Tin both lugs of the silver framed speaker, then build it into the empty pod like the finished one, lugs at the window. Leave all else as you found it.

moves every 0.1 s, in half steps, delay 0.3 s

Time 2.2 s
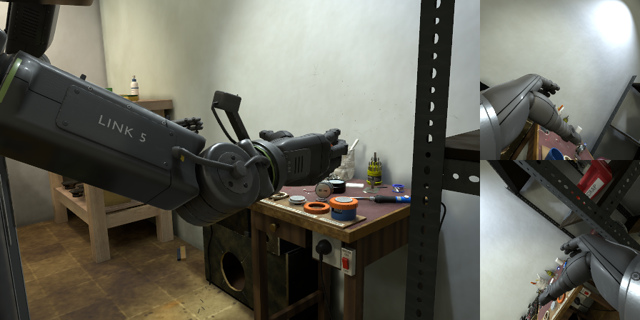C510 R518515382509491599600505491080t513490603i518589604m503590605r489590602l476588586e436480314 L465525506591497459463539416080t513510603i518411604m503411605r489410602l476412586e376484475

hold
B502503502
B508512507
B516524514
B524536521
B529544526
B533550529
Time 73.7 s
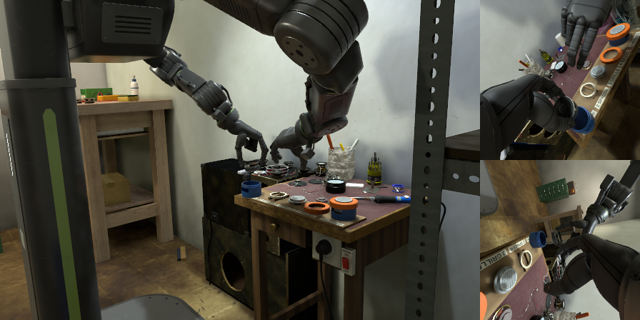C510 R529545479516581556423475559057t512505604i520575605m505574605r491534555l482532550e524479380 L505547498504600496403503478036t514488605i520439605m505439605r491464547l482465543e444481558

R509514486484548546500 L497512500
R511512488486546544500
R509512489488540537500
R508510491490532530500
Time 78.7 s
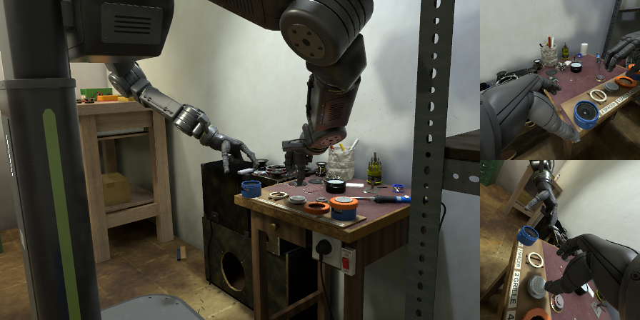C510 R530551476494595532482468593049t513510604i520571605m505572605r491534555l482533550e527476382 L498553511534576445413504451080t512507604i520414605m505414606r491466555l482467550e407490563

R474520534473492494500e565402674 L499552490470482484500
R483518526474492491500e541408671 L496546493477484489500
R487516522475494493500e515440636 L496530495486488493500
R487514519481496493500e502466602
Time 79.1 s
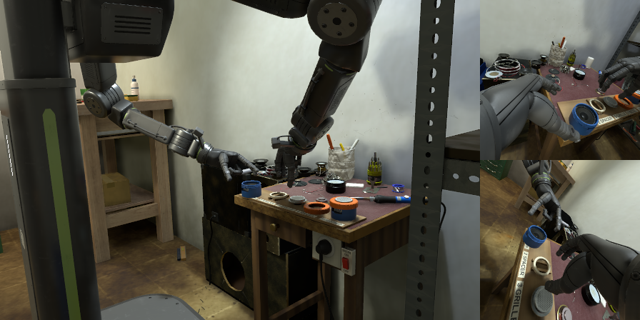C510 R525555484495598518477481595049t512508604i520570605m505571605r491534555l482533550e539466400 L499559510552554433420503440080t512507604i520414605m505414606r491466555l482467550e393505544

R491510511488498495500e497482561
R494504505e498492528
hold
hold
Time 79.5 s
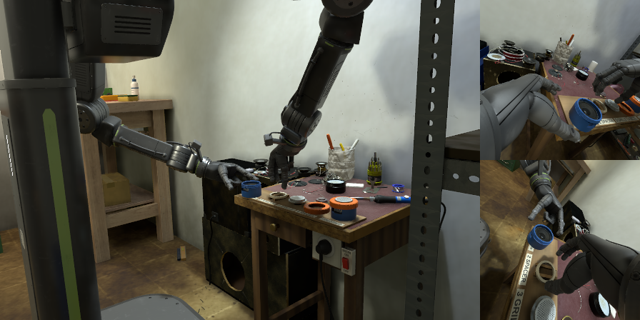C510 R522558488499600505473495596050t512508604i520570605m505571605r491534556l482533550e544454425 L499565510559544432424500435080t512507604i520414605m505414606r491466555l482467550e389513526

hold
hold
Lt500501500i499500500m500506500
Lt500502500i496498499m499525494
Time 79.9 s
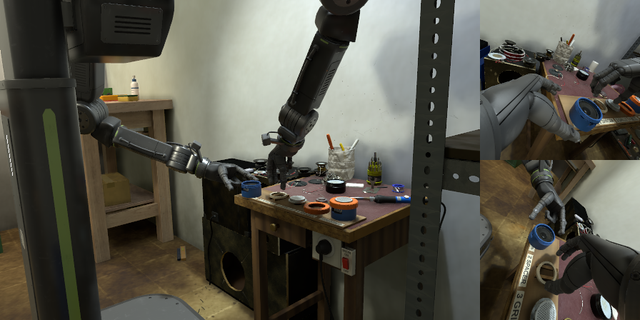C510 R521559488500600502472498596050t512508604i520570605m505571605r491534556l482533550e544453428 L499565510559544432425500434080t512507604i520414605m505414606r491466555l482467550e389513525

Lt500503500i494497499m499543477
Lt500502499i494497498m500539463
Lm501521468
Lm501507483
Lt500501500i500499500m500502494
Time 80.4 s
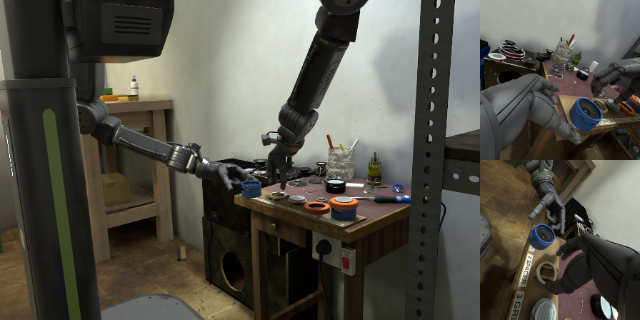C510 R521559488500600502472498596050t512508604i520570605m505571605r491534556l482533550e544453428 L499565510559544432425500434064t512509604i515413605m504451591r491466555l482467550e389513525

Lm500501495
hold
hold
R499506498500498500500
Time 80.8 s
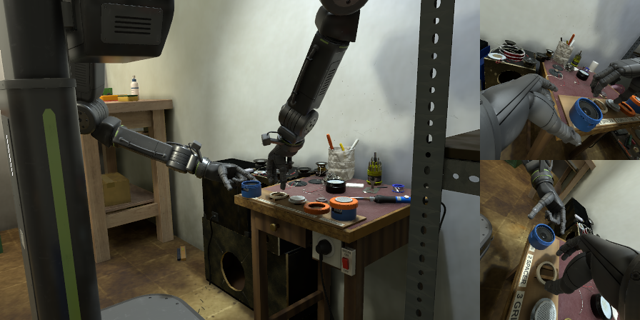C510 R521559488500600502472498596050t512508604i520570605m505571605r491534556l482533550e544453428 L499565510559544432425500434061t512511603i513410603m505464565r491466555l482467550e389513525

R499514498498496501500
R499522498498494501500
R500524497
R500524497500496500500
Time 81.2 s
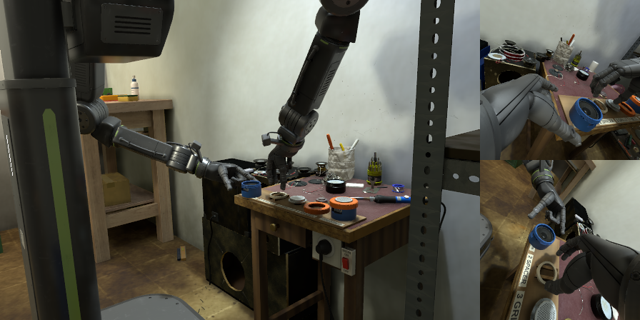C510 R521560488500600502472498596050t512508604i520570605m505571605r491534556l482533550e544454428 L499565510559544432425500434060t512511603i513411604m505464562r491466555l482467550e389513525

R500522497
R499518498
R498514501
hold
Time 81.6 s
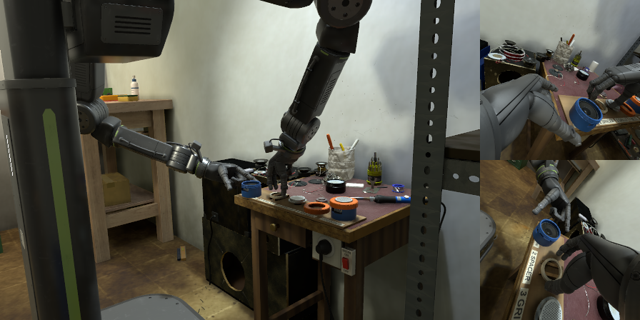C510 R522564488499600501469499595050t512508604i520570605m505571605r491534556l482533550e543459426 L499565510559544432425500434060t512511603i513411604m505464562r491466555l482467550e389513525

hold
hold
R499498498t500504500i500497500m500497500
Rt500506500i500495500m500495500
